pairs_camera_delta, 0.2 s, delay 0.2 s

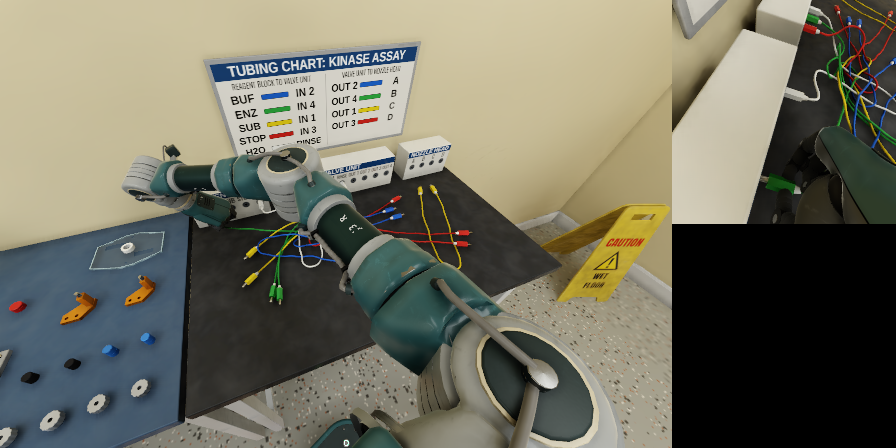R -331 -9 693, -31 45 84, 95 4 32, 0, tips 16 36 106, 19 57 107, 6 45 62, -10 43 55, -22 42 50. Base. Head -41 46. Camera 534, 0 -69 -72

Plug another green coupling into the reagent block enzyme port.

position x=-4 y=-8 z=+9 rotation rx=-0.7 ry=+2.1 rz=+1.8 grip=-1 thumb thumb_x=+6 thumb_y=+19 thumb_z=-11 index index_x=+4 index_y=-17 index_z=-11 middle middle_x=-1 middle_y=+0 middle_z=+0 ring ring_x=+0 ring_y=+0 ring_z=+0 little little_x=+0 little_y=+0 little_z=+0 | base forward=+0 left=+0 turn_left=+0.0
